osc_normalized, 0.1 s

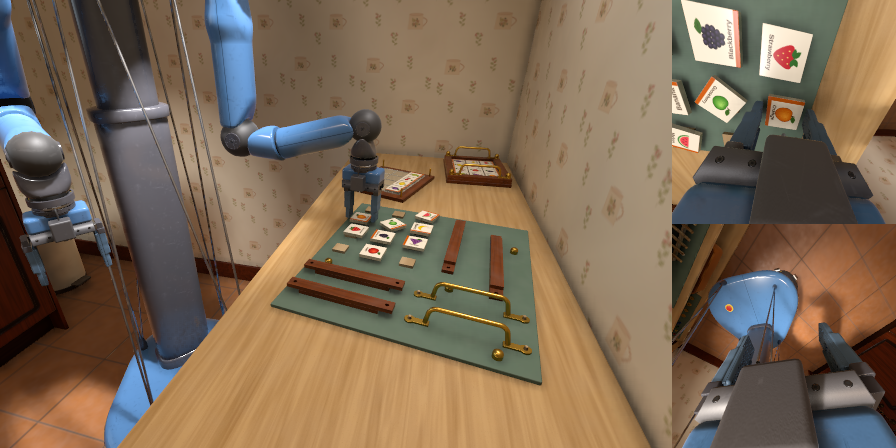R 159 -210 836, 0 0 -100, 0 -100 0, 94. L 315 397 831, 0 0 -100, -90 -45 0, 58. Base. Camera 945 -206 1233, -69 57 -44, 63 77 0

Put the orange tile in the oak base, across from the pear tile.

[0.000, 0.000, 0.000, 0.000, 0.000, 0.000, -1.00, 0.000, 0.000, 0.000, 0.000, 0.000, 0.000, 0.06, 0.000, 0.000, 0.000]
